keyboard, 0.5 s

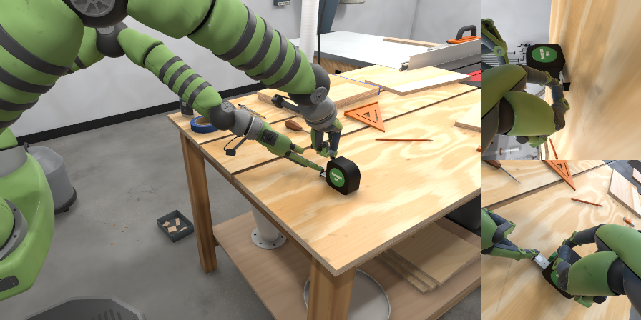R 171 410 660, -3 100 -3, 70 4 72, 0, tips 35 91 108, 30 119 143, 5 30 68. L 146 461 821, 65 58 48, -62 5 78, 0, tips 35 -91 109, 31 -124 142, 5 -30 68. Camera 491, -3 50 87, 100 5 0

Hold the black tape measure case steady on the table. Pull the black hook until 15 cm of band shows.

R> index 0 0 1 L> a39 w67 index -1 3 1
